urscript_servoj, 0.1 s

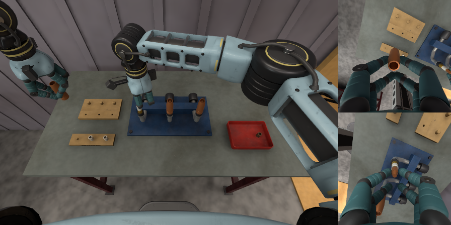R joints 89 -4 -93 68 -90 87 -130, 463 92 185, -1 0 -100, 93 38 -1, 12, tips 18 -13 131, 19 15 131, -19 14 131, -19 -13 131. L joints 96 73 -88 109 -86 97 -31, 439 337 263, 0 0 -100, 39 -92 0, 16, tips 19 15 130, 19 -17 130, -19 -4 127, -19 5 127. Torso joints 796. Base. Head 0 57. Camera 125 3 633, 55 0 -84, 0 -100 0
servoj([1.5473, -0.0685, -1.6311, 1.1897, -1.5687, 1.5103, -2.2703]) # right
rq_move(228) # right
set_thumb([0.018, -0.013, 0.131]) # right
set_index([0.019, 0.015, 0.131]) # right
set_middle([-0.019, 0.014, 0.131]) # right
set_ring([-0.019, -0.013, 0.131]) # right
servoj([1.6751, 1.2787, -1.5307, 1.9033, -1.4966, 1.6917, -0.5434]) # left
rq_move(219) # left
set_thumb([0.019, 0.015, 0.130]) # left
set_index([0.019, -0.017, 0.130]) # left
set_middle([-0.019, -0.004, 0.127]) # left
set_ring([-0.019, 0.005, 0.127]) # left
set_torso([0.796])
set_base([0.000, 0.000, 0.0000])
set_head([0.0029, 0.9898])

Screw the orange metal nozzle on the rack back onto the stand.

servoj([1.5460, -0.0634, -1.6321, 1.2027, -1.5687, 1.5097, -2.1054]) # right
rq_move(237) # right
set_thumb([0.018, -0.014, 0.131]) # right
set_index([0.019, 0.011, 0.131]) # right
set_middle([-0.019, 0.010, 0.131]) # right
set_ring([-0.019, -0.010, 0.131]) # right
servoj([1.6753, 1.2782, -1.5306, 1.9021, -1.4969, 1.6919, -0.5442]) # left
rq_move(252) # left
set_thumb([0.019, -0.015, 0.113]) # left
set_index([0.019, 0.028, 0.097]) # left
set_middle([-0.019, 0.026, 0.102]) # left
set_ring([-0.019, -0.025, 0.103]) # left
set_base([0.000, 0.000, 0.0002])
